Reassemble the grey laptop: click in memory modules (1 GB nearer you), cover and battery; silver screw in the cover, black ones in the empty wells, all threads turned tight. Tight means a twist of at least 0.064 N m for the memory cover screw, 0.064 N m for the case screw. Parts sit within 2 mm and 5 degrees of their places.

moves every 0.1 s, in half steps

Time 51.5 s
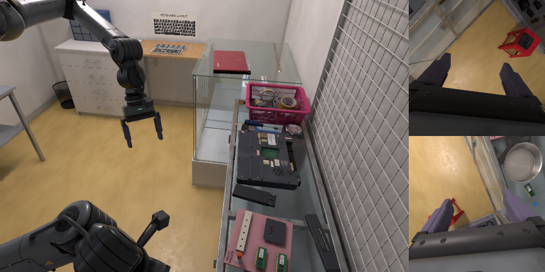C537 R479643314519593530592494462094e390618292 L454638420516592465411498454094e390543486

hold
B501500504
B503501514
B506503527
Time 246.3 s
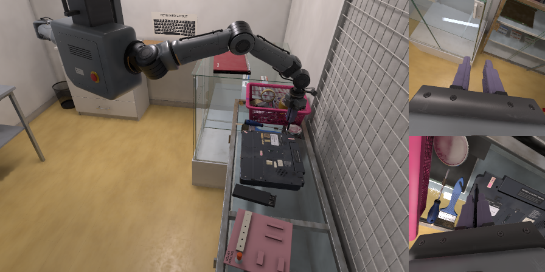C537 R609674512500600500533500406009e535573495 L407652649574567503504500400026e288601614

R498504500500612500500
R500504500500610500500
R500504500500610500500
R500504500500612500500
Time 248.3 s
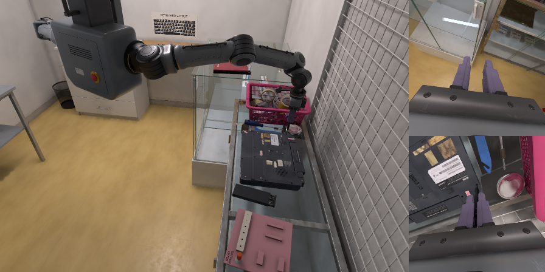C537 R609674512500600500536500593009e537583492 L407652649574567503504500400026e288601614

hold
R500498500
R500496500500492500500
R500496502500454500500
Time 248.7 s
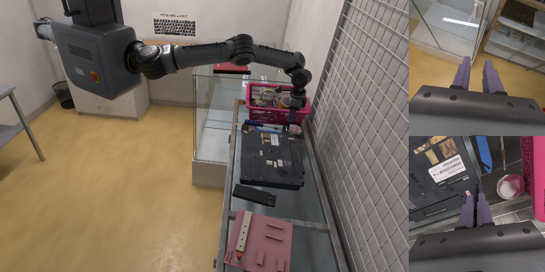C537 R609674512500600500529500596009e537583492 L407652649574567503505500400026e288601614

R500496502500412500500
R500498500500396500500
R500500500500392500500
R500500500500392500500
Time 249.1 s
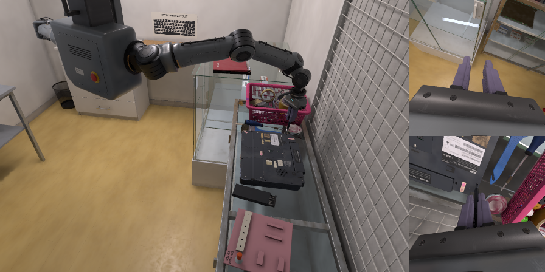C537 R609674512500600500451500587009e537579493 L407652649574567503505500400026e288601614

R500500502500394500500
R500500502500392500500
R500500500500392500500
R500498500502394500500
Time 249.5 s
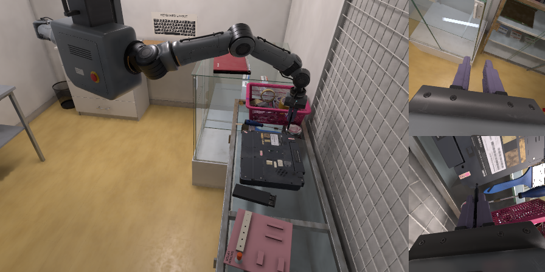C537 R609673512500600500403500523009e536575494 L407652649574567503505500400026e288601614

R498500499502394500500
R498500500500392500500e492478518
R500500500500392500500
R500498500500394500500
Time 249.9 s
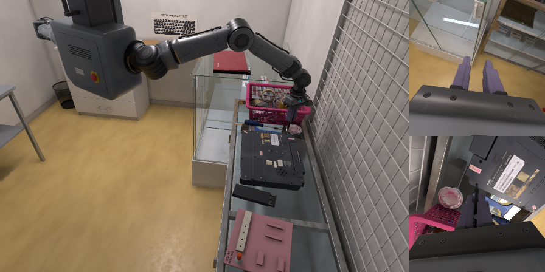C537 R609674512499600500412500452009e534571498 L407652649574567503505500400026e288601614

R500500498500394500500
R500500500500392500500
R500500500502392500500
R500500500502394500500
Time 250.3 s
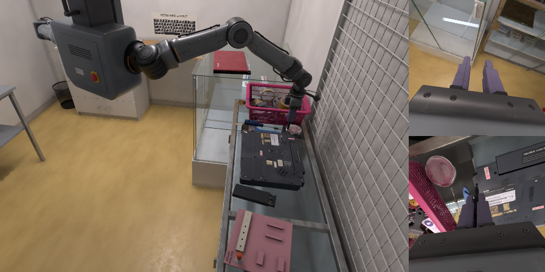C537 R609673512500600500486500401009e534569501 L407652649574567503505500400026e288601614

R500500498500392500500
R500500500500392500500e498502511
R500500500500394500500
R502500500500394500500e500500500
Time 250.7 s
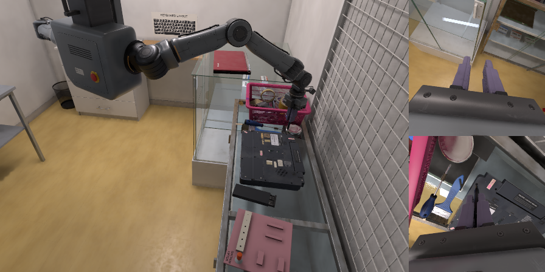C537 R609673512500600499564499423009e533570504 L407652649574567503504500400026e288601614

R502500500500392500500
R500500500500392500500e501500498
R500500500500392500500
R500500500500392500500e500500500
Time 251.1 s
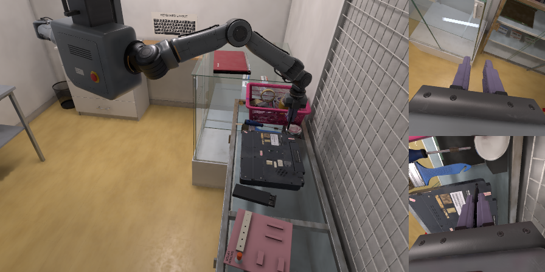C537 R609673511500600499600500496009e533570504 L407652649574567503505500400026e288601614

R500500500500392500500e501500498
R500500500500392502500e501502496
R502500500500400500500
R500504500500438500500e501502498
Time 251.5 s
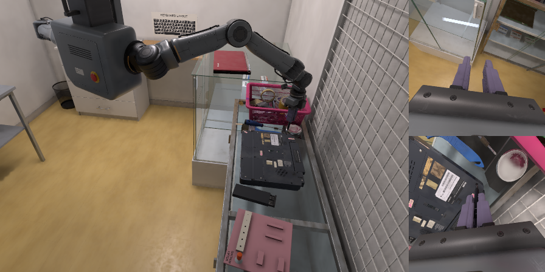C537 R609674512500600500576500566009e533570504 L407652649574567503505500400026e288601614

R498506500500486500500
R500504498500544500500
R500504498500588500500
R498504500500606500500
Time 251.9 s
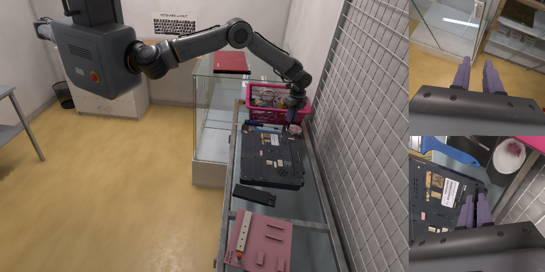C537 R609674512500600500592500539009e534570502 L407652649574567503504500400026e288601614

R498504500500610500500
R498504500500610500500
R498504500500610500500
R498504500500610500500
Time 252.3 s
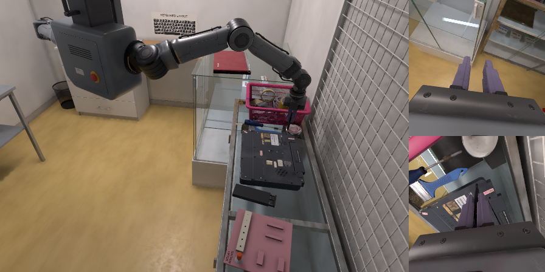C537 R609674512500600499591500458009e534571498 L407652649574567503504500400026e288601614

R498504500502610500500
R498504500502610500500
R500504500500610500500
R500504500500610500500
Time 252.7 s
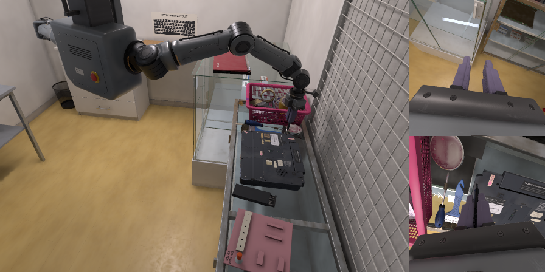C537 R609674512500600500519500402009e535573495 L407652649574567503505500400026e288601614

R500504500500610500500
R500504500500610500500
R500504500500608500500
R500504500500608498500
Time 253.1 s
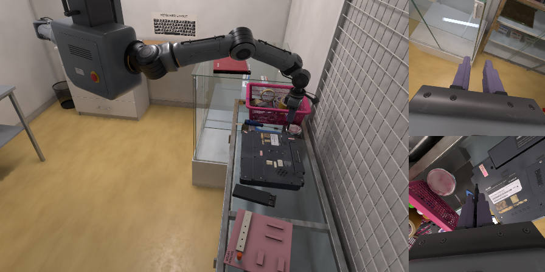C537 R609674512499600500449500414009e536577493 L407652649574567503505500400026e288601614

R500504500500610500500
R500504500500610500500e502510500
R500504500500610500500e500498500
R500504500500610500500
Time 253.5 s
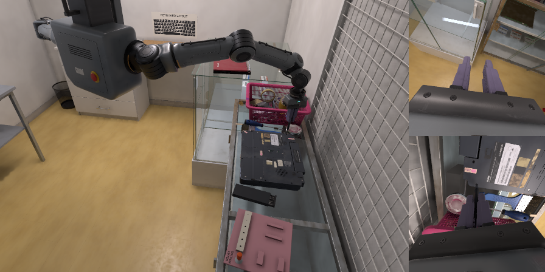C537 R609674512500600500402500480009e537579492 L407652649574567503504500400026e288600614

R500504500500610500500e500502500
R500504498500610500500e499494502
R500502498500610500500
R500504500500610500500e500500500
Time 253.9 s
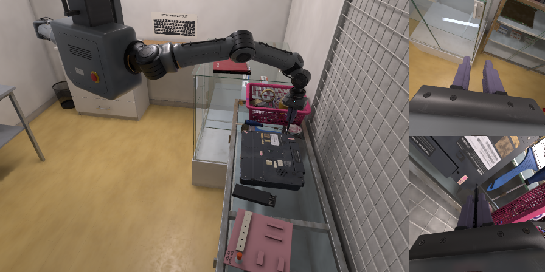C537 R609674512500600500427500568009e537579492 L407652649574567503505500400026e288601614

R500504500500608500500
R500504500500608500500e501508498
R500504498500608500500
R500504498500608500500
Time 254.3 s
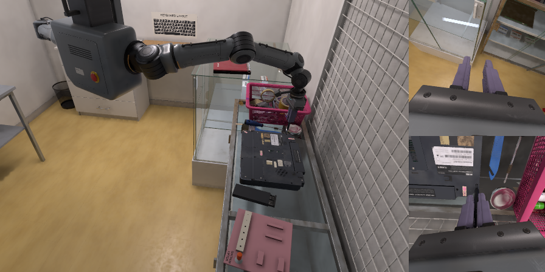C537 R609674512500600500491500600009e537581492 L407652649574567503505500400026e288601614

R500504498500600500500
R500504498500562500500
hold
hold
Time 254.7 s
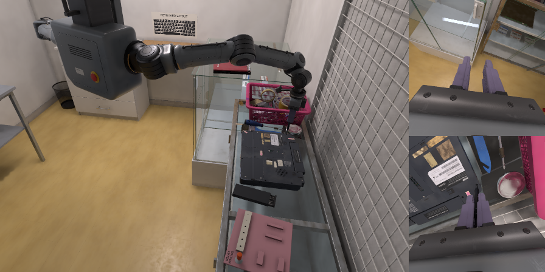C537 R609674512500600500539500592009e537583492 L407652649574567503505500400026e288601614

hold
R500498500
R500496500500492500500
R502494501500454500500
R502496501500412500500
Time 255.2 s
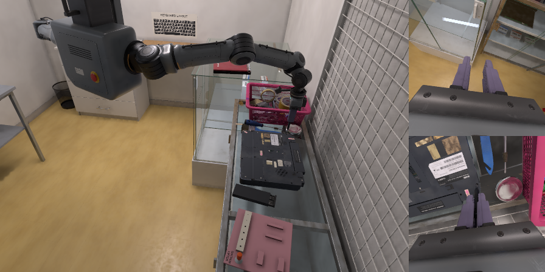C537 R609674512500600500525500597009e537582492 L407652649574567503504500400026e288601614

R500500502500394500500
R500500500500390500500
R500500500500392500500
R500500502502392500500
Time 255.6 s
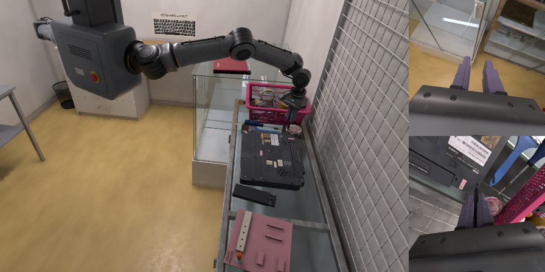C537 R609674512500600500445500584009e537578493 L407652649574567503504500400026e288601614

R499500502502392500500
R498500500500392500500
R500498500500392498500e493474514
R500500500500392498500
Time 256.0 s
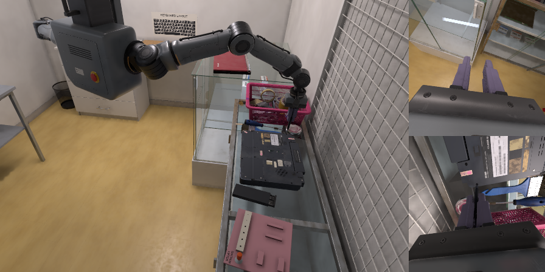C537 R609673512500600500400500504009e535573495 L407652649574567503505500400026e288601614

R498500499500394500500
R500500498500394500500
R500498500500392500500
R500500500500392500500
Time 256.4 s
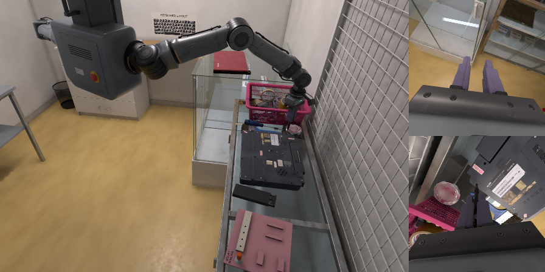C537 R609673512500600500430500429009e534570498 L407652649574567503505500400026e288601614

R500500500500392500500
R500500500500392500500
R500500500500392500500
R500500498500392500500
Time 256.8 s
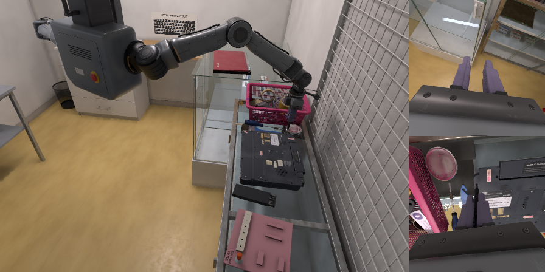C537 R609674512500600499495499400009e533569502 L407652649574567503505500400026e288601614

R500500498500392500500
R502500500502392500500e500502502
R502500500500392500500e502500493
R500500500500394500500
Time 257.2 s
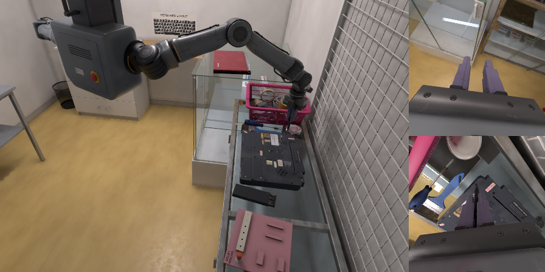C537 R609674512500600500578500437009e533570504 L407652649574567503504500400026e288601614

R500500500500392500500e500500500
R502500500500390500500
R502500500500392500500e501502498
R500500500500392500500e501498494
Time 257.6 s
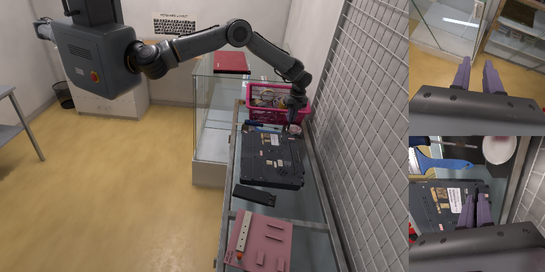C537 R609674512500600500599500516009e533570504 L407652649574567503504500400026e288601614

R500500500500392500500e500500498
R500500500498398500500e502502500
R500504500500438500500
R500506500500488500500
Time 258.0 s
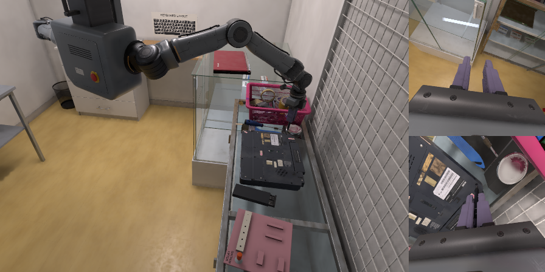C537 R609674512500600500574500567009e533570503 L407652649574567503504500400026e288601614

R498506500500542500500
R498504500500588500500
R498504500500606500500
R498504499500610500500
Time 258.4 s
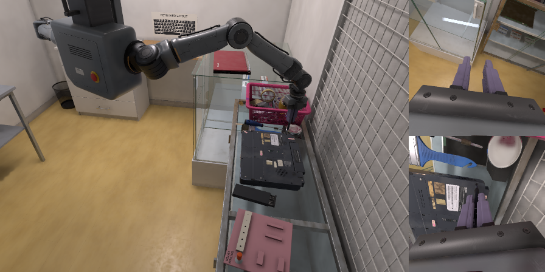C537 R609674512500600499600500510009e534570501 L407652649574567503504500400026e288601614

R498504500502610500500
R498504500502610500500
R498504500500612500500
R498504500500612500500
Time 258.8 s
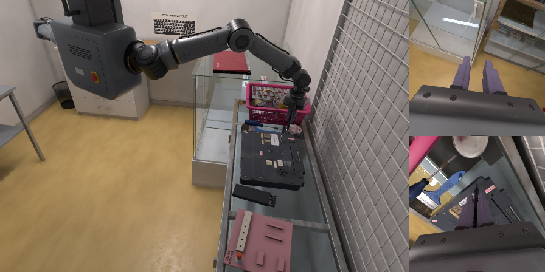C537 R609674512500600499580500440009e535571497 L407652649574567503504500400026e288601614

R498504500500610500500
R500504500502610500500
R500504500502610500500
R500504500500612500500
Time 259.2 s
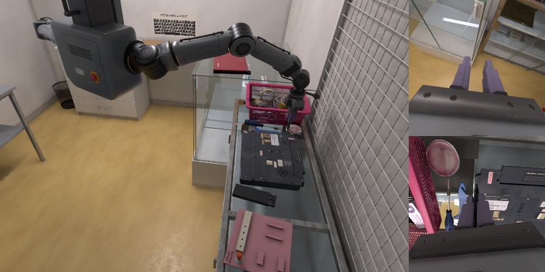C537 R609674512500600500499500400009e536574494 L407652649574567503504500400026e288601614

R500504500500612500500
R500504500500610500500
R500504500500610500500
R500504500500610500500
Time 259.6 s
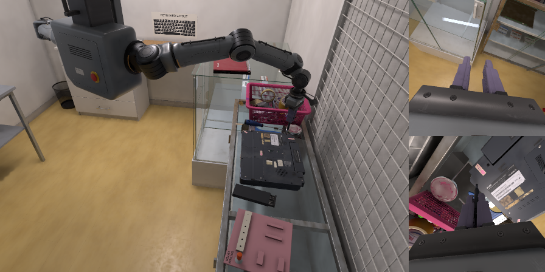C537 R609674512499600500425500434009e537578493 L407652649574567503505500400026e288601614

R500502500500610500500e501508498
R500504500500612500500e500498498
R500504500500612500500
R500502500500610500500e500502502
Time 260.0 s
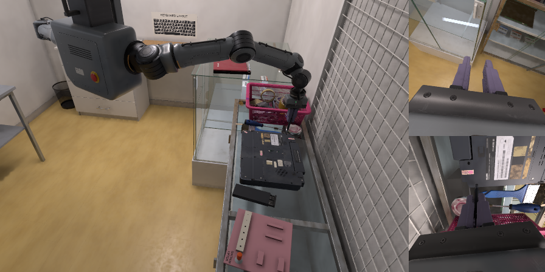C537 R609674512500600500401500512009e537580492 L407652649574567503505500400026e288601614

R500502500500610500500e500496498
R500504500500608500500e500498498
R500504500500608500500
R500504500500608500500e500500500
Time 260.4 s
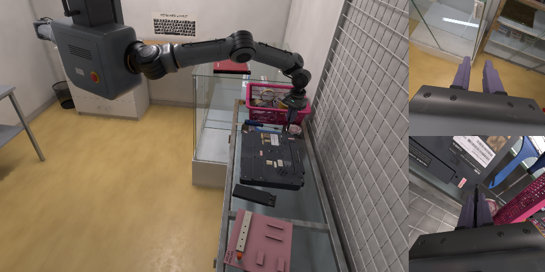C537 R609674512500600500434500575009e537580492 L407652649574567503505500400026e288601614

R500504498500610500500
R500504498500610500500
R500504498500610500500
R498504499500602500500
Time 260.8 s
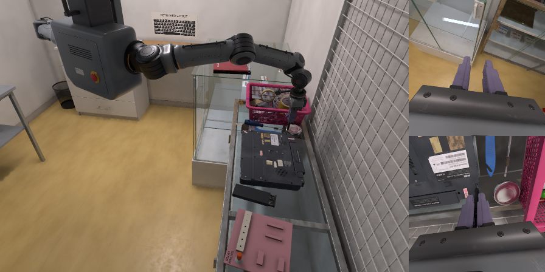C537 R609674512500600500512500599009e537582492 L407652649574567503505500400026e288601614

R498504499500562500500
R500504498500522500500
hold
hold
R500498500
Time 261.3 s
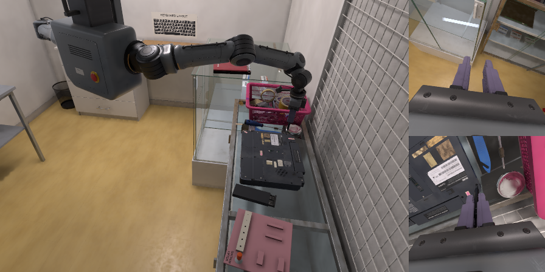C537 R609674512500600500539500592009e537583492 L407652649574567503505500400026e288601614

R500496500500494500500
R500496502500464500500
R500496502500432500500
R500498500500420500500
